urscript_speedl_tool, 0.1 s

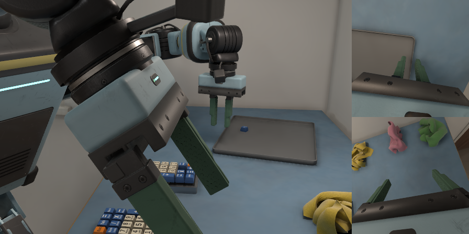R 26 153 261, 56 83 -9, -15 0 -99, 110. L 117 293 950, 0 100 -1, -91 0 42, 25. Base. Camera 363, 0 28 96, 100 -1 0

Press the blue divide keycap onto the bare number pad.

speedl(in_tool([0.000, 0.000, 0.000, 0.00, 0.00, 0.00]), a=5) # right
rq_move(0) # right
speedl(in_tool([-0.264, -0.039, 0.033, -0.03, -0.01, 0.33]), a=5) # left
rq_move(197) # left
set_base([0.000, 0.000, 0.00])
